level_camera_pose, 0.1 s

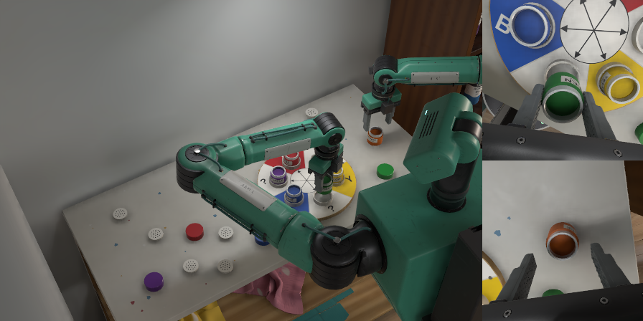R 366 1386 1446, -1 100 0, 93 0 38, 68. L 178 1377 1202, 0 100 0, 60 0 80, 47. Base. Camera 1465, -3 73 68, 100 4 0
R591846612499600500593500538068 L544844550500600500560500580047 B500500500

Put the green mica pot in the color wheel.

R591848611500600500593500538068 L544847550500600500560499580037
